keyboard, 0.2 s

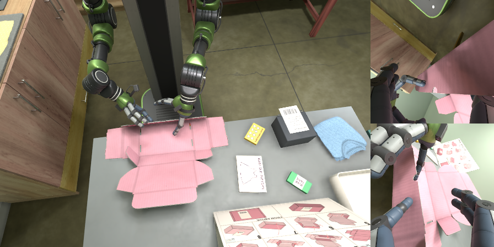R -193 730 392, 71 34 -61, -10 -81 -57, 76, tips 0 -47 145, 12 45 147, -12 45 147. L -117 771 427, -66 75 -1, 47 41 -78, 126, tips 0 75 145, 12 -74 147, -12 -74 147. Base. Camera 819, -4 89 46, 100 5 0

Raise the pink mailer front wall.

R> x17
